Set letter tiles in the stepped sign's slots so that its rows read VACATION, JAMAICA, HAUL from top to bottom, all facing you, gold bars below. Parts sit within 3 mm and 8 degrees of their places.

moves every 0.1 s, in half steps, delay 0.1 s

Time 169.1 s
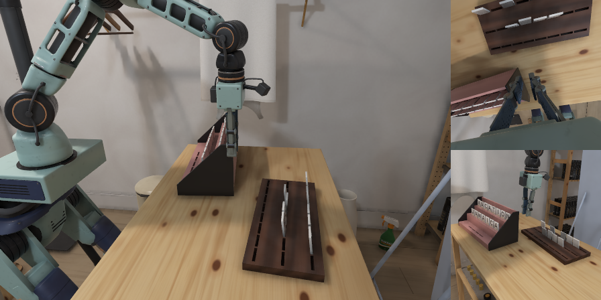C523 R506573428501600507477507403025e427473451

R556536470494588502500
R558538474492588503500
R563540477492588501500
R569542479492588499500
R571544479494584498500
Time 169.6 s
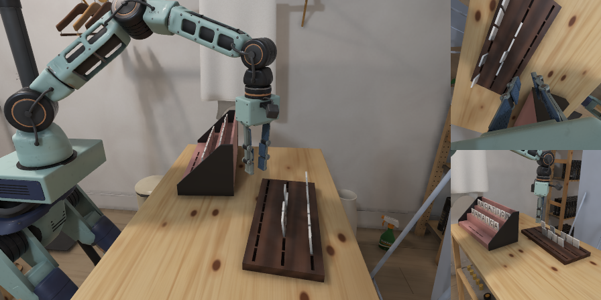C523 R521583421500600500412500452031e444491454

R571544483494576496500
R563540487494562496500
R548534493496546496500
R532528496498530496500
R514520499500514496500
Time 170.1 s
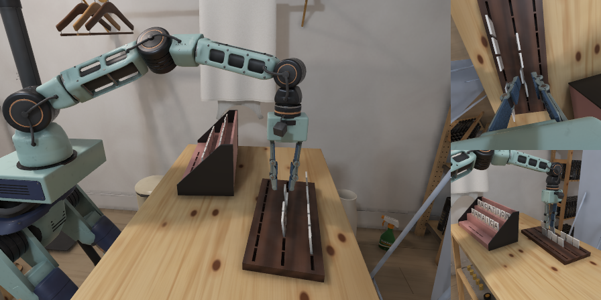C523 R538594418499600495401500514031e456512449

R504512502
hold
hold
R500500500500500500500
hold
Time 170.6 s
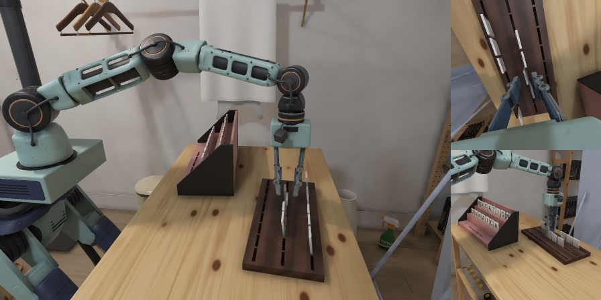C523 R540597418501600495402502521031e457514448

hold
R500508498
R500518498502502500500
R500528498
R500528498500500500500
R500522500
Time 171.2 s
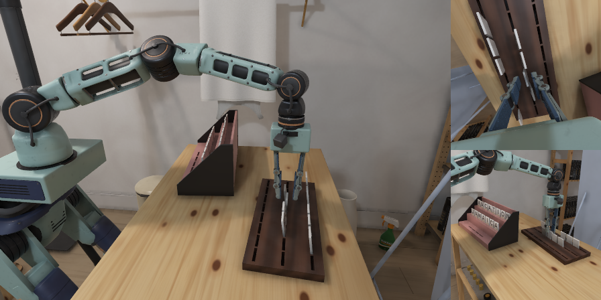C523 R540601417500600496402501522031e458516448

R500514500500500500469
R500506500
R500502500
hold
hold
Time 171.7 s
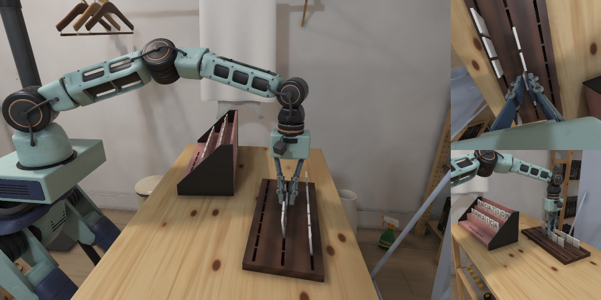C523 R540604417500600495402501522007e459517448

hold
hold
R500498500
R500494500e498502506
R500486500
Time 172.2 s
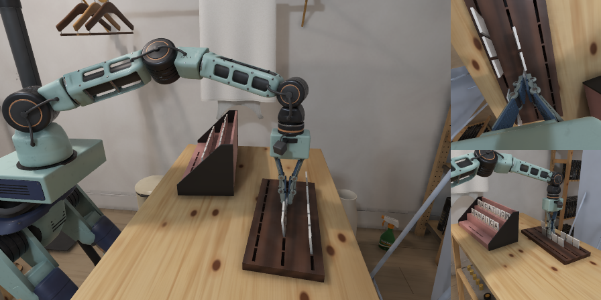C523 R540604417501600495402502522004e458517448

R498476502
R498456500500496500500
R494436502500492500500
R487416509500488502500
R475404518500482502500
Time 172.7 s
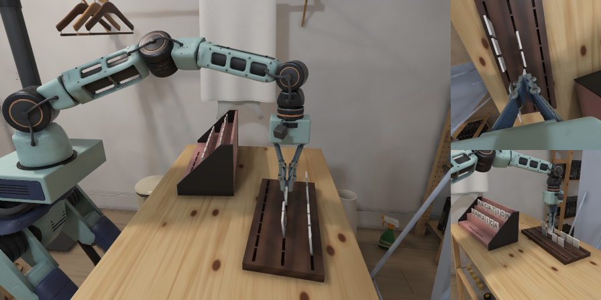C523 R539592418501600496402502517004e457513449

R464404527500476502500
R452410533500468502500e454432535
R443420544500456504500e447432542
R436430553500446504500
R430442559500436504500
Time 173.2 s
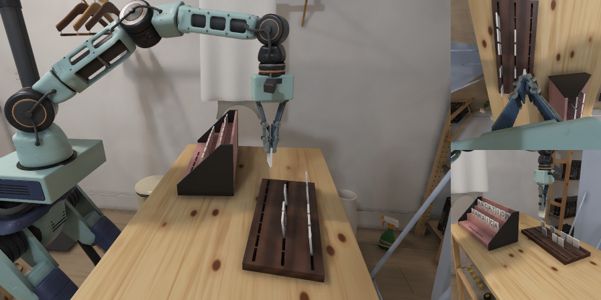C523 R527568427502600496401501486004e445494456

R426454565502428506500
R427466571502420506500
R427476575502414504500
R431488577502410504500e426450509
R435496577502412504500e434460505
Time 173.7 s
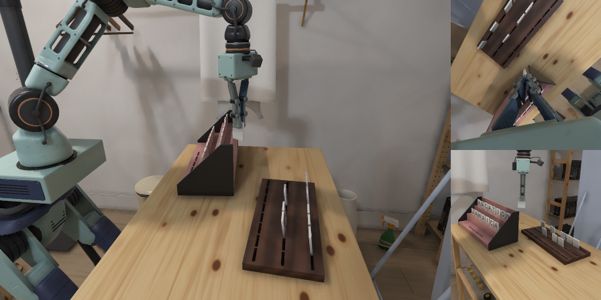C523 R507558445501600498436500423004e424474463

R439504579500412502500
R441508578502410502500
R446514580502412502500
R448520582502412502500
R450526586502412500500
